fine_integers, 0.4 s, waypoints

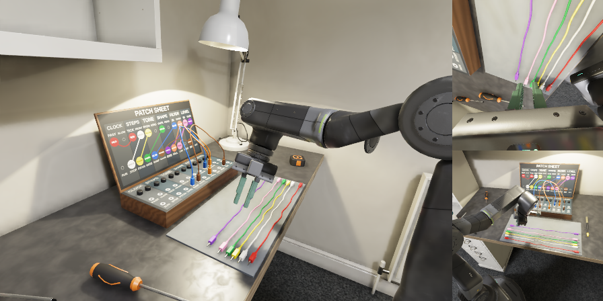R 502 76 845, -9 42 -90, -65 -71 -26, 17. Camera 66 427 1183, 78 -52 -33, -54 -84 5
50245,7629,84472,-25871,9306,3330,1687

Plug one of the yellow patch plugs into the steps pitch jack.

46233,8322,80719,-23099,13016,7870,1687
